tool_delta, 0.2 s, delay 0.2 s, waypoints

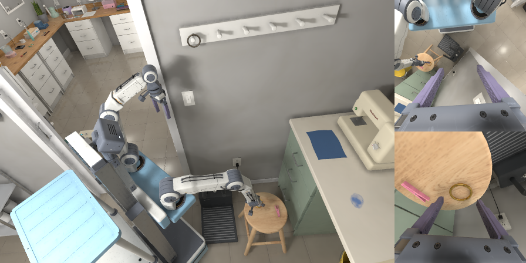R 216 1524 702, 23 91 35, -83 0 55, 80. L -288 780 884, 0 100 0, -73 0 69, 80. Camera 2035, -10 73 68, 99 13 0

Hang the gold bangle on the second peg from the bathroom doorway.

R497500511 L500500500
